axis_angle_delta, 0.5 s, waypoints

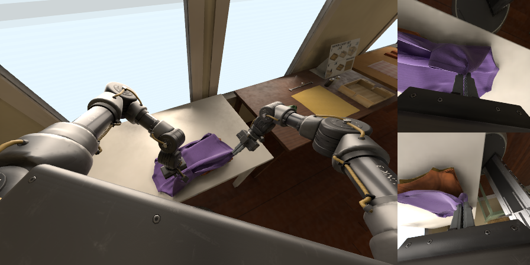R 495 -91 134, -45 46 -77, -76 -65 6, 3. L 312 185 93, 0 0 -100, -70 71 0, 5. Base. Head 14 54. Camera 121 18 789, 56 14 -81, 25 -97 0

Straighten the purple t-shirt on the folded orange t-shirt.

right position: -0.7 -1.0 -1.0; rotation: 0.43 -0.45 0.79 6.7; gripper: 0.3
left position: -5.2 -2.5 3.1; rotation: -0.82 -0.53 -0.23 0.2; gripper: 0.4
base: 0.0 0.0 0.0
